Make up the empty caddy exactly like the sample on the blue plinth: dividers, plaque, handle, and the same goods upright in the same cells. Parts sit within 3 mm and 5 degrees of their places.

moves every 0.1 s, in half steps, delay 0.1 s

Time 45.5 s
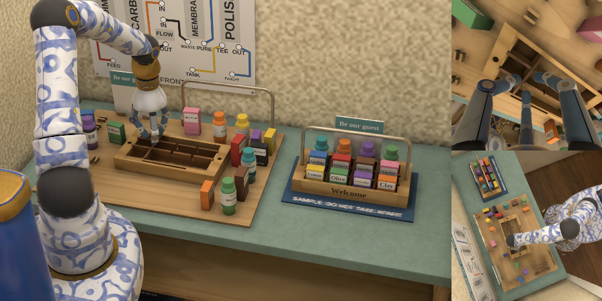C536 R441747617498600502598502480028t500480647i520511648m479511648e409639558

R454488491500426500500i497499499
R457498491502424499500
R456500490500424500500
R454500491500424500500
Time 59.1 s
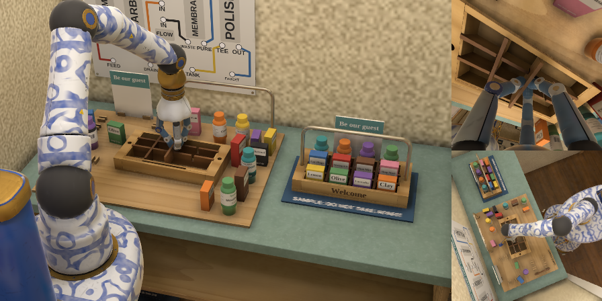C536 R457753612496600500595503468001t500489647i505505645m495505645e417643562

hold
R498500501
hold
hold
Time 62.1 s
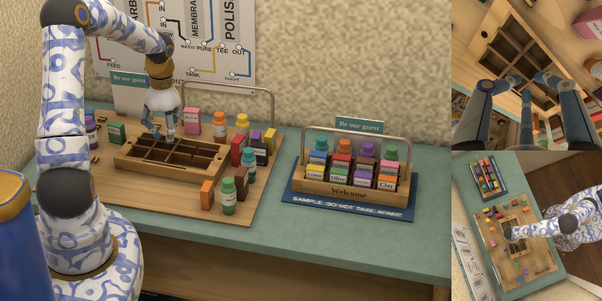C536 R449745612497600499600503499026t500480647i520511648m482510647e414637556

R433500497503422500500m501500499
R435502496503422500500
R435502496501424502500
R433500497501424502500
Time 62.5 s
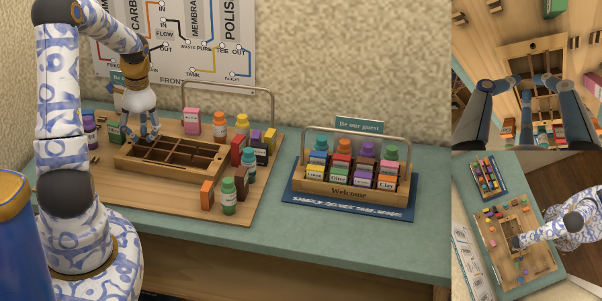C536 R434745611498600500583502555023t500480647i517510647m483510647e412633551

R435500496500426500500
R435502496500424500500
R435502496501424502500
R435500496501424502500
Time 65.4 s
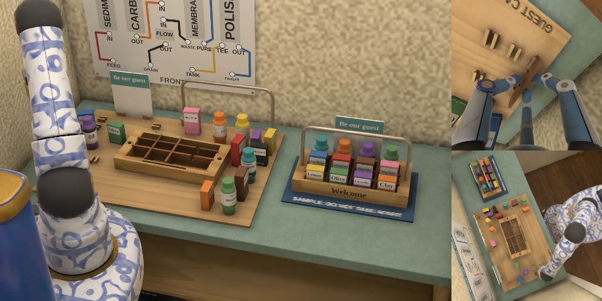C536 R377758609499600501404499527023t500480647i517510647m483510646e401639556

hold
Rt500505500i496497500m504498500
hold
Rt500505500i495497500m504498500
Rt500505500i495498500m504497500
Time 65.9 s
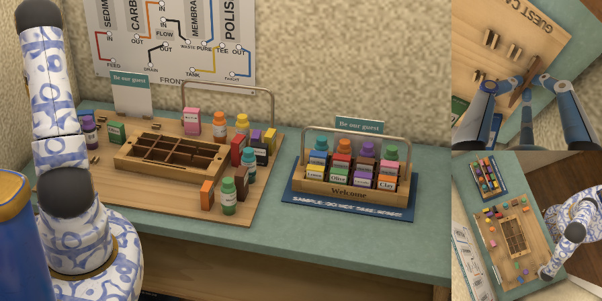C536 R378758609499600501404499527015t500485647i514508647m486508646e401638556

Rt500505500i495498500m504497500
Rt500500499i495497500m504497500
Rt500499500i495496500m500500499
Ri494496499m499500499
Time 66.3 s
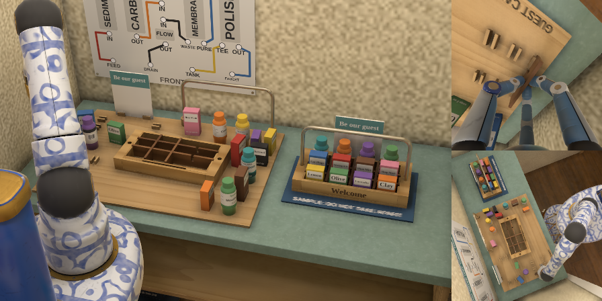C536 R378758609499600501404499527009t500486647i509506648m489506647e401638556

Rt500504498i494496496m505497497
R500500500t500514493i485490488m517490491
Rt500521488i477485480m525485483
Rt500523486i475484478m526485480
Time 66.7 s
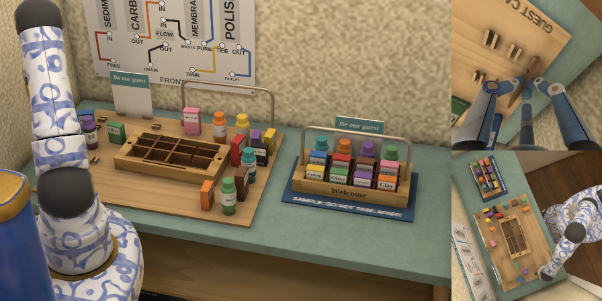C536 R377758609499600501404499527002t500487646i505504645m493504645e401638556

hold
hold
R500480500
R503462500500502500500
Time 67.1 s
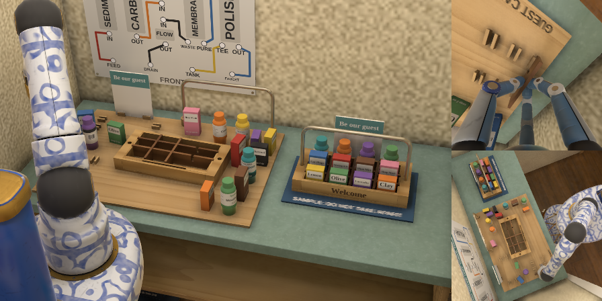C536 R377758609499600501404499527001t500488646i505504645m494504645e401638556

R513454500500512500500
R521452501500524500500
R530464499500530500500
R534478498500534500500
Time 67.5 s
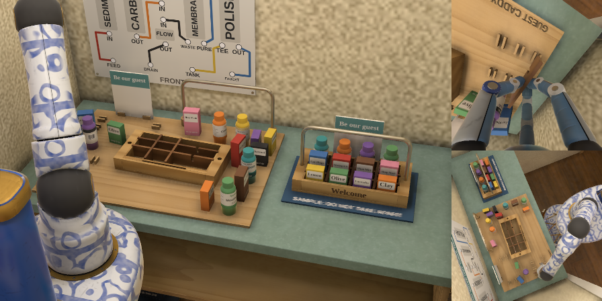C536 R381748609499600501408499539001t500488646i505504645m494504645e403634551

R536486500500536500500
R537490501499536498500
R536492500499536498500
R536496500500534500500
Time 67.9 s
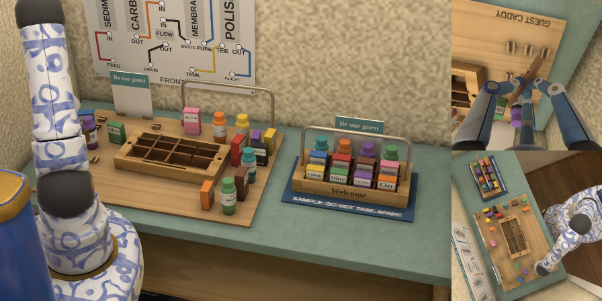C536 R389745609500600501422499563001t500488646i505504645m494504645e405631548

R536498500500534500500
R537496501500536500500
R536496500500536500500
R536498500500536500500
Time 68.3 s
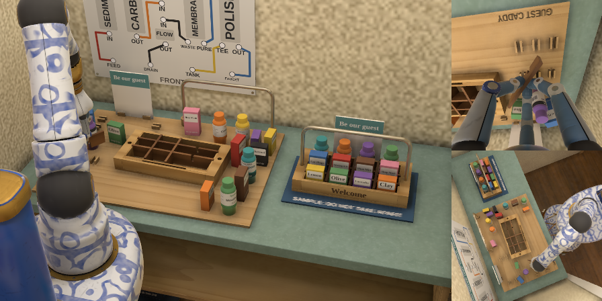C536 R397744609500600501442499581001t500488646i505504645m494504645e407630546

R536498500500536500500
R536498500500536500500
R538498500499536498500
R536496500499534498500
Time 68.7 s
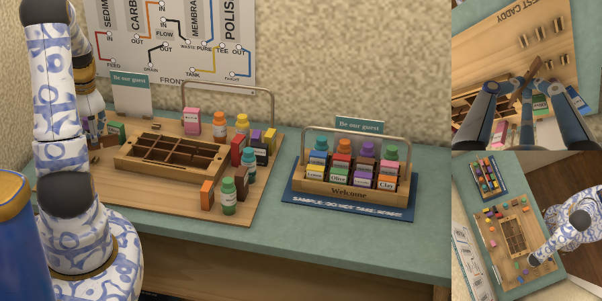C536 R405744608499600501467499594001t500488646i505504645m494504645e409630546

R536496500500534500500
R536498500500536500500
R534498501500536500500
R536498500500536500500
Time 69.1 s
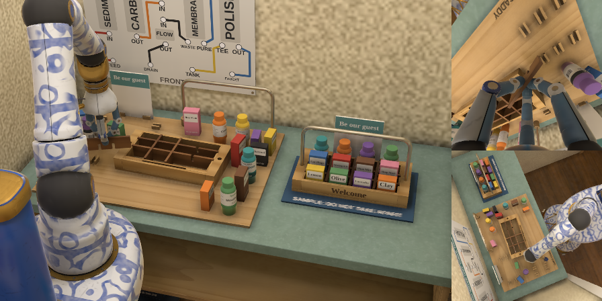C536 R413743608500600501493499600001t500488646i505504645m494504645e410629545

R537496498500536500500
R537496501502536499500
R534498501502534499500
R536498500500536500500
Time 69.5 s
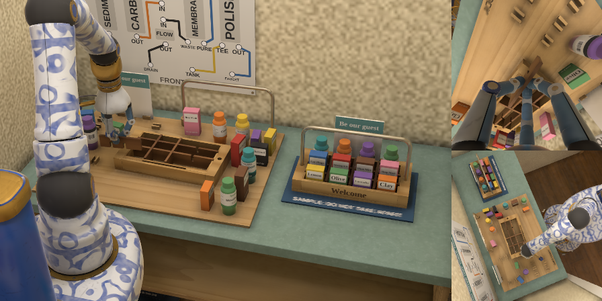C536 R421743608500600501521499598001t500488646i505504645m494504645e412629545

R536498500500536500500
R536498500500534500500e499504506
R536498500500536500500
R536496500500536500500
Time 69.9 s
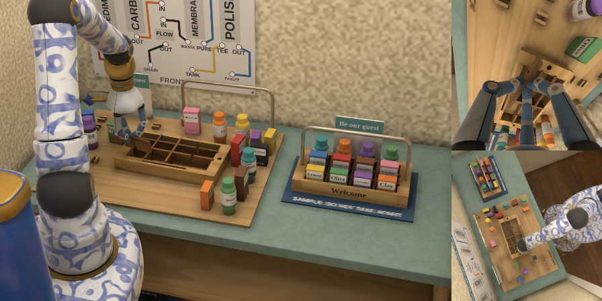C536 R429743608499600501547499588001t500488646i505504645m494504645e412630546

R537496498500536500500
R536498500500534500500
R537498501499534498500
R536498500499536498500
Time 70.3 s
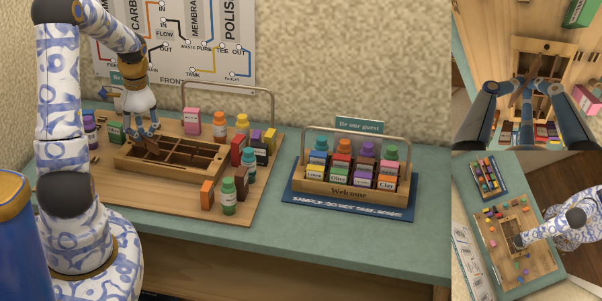C536 R437742608499600501569500572001t500488646i505504645m494504645e414631547

R534498498500536500500
R536496500502536499500
R538496500502536499500
R536498500500536500500
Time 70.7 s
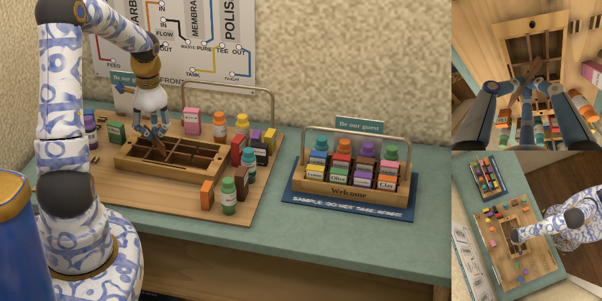C536 R445742608500600501587500550001t500488646i505504645m494504645e415632549

R536498500500534500500
R536498500500534500500
R536498500500536500500
R536498500500536500500
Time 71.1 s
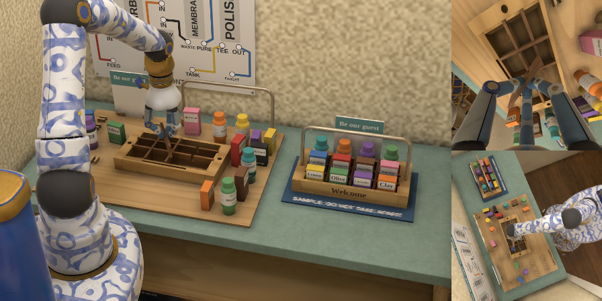C536 R453741608499600501597500524001t500488646i505504645m494504645e417633551

R536498500500534500500
R536498500500534500500
R537500498502536499500
R536504500502536499500
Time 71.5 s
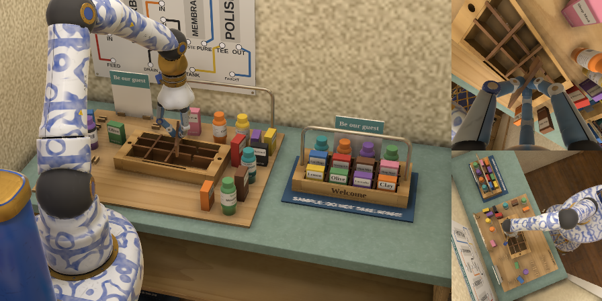C536 R461741608499600501600501497001t500488646i505504645m494504645e419635553

R536508500500536500500
R534512501500534500500
R526518500499524498500
R512520498500512500500
